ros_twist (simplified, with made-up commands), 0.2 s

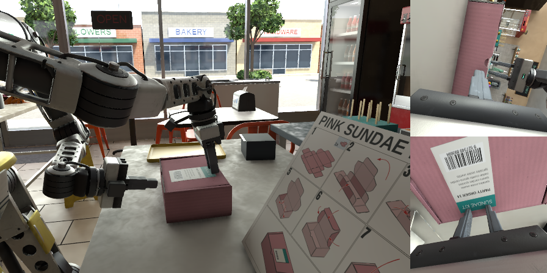R 548 -9 91, 18 0 -98, 0 100 0, 30. L 387 -17 64, 94 25 -24, 24 0 97, 0. Base. Camera 385 -688 357, 20 95 -25, 98 -21 -2

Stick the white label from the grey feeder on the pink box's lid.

right_twist: {linear: {x: -0.005, y: 0.000, z: 0.001}, angular: {x: 0.00, y: 0.00, z: 0.00}}
right_gripper: {position: 0.030}
left_twist: {linear: {x: 0.035, y: 0.002, z: -0.022}, angular: {x: 0.00, y: 0.00, z: 0.00}}
left_gripper: {position: 0.000}
cmd_vel: {linear: {x: 0.000, y: 0.000}, angular: {z: 0.00}}
